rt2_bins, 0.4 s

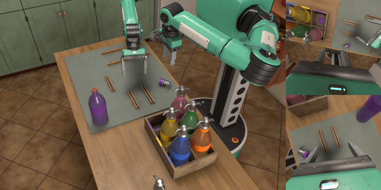R 588 -3 146, 17 44 -88, 98 -19 9, 100. L 500 179 335, 0 0 -100, 1 -100 0, 50. Base. Camera 979 984 1055, -28 -64 -71, -91 42 -2

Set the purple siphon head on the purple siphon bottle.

0 84 131 114 85 129 195 23 128 128 128 127 127 128 139 128 128 128
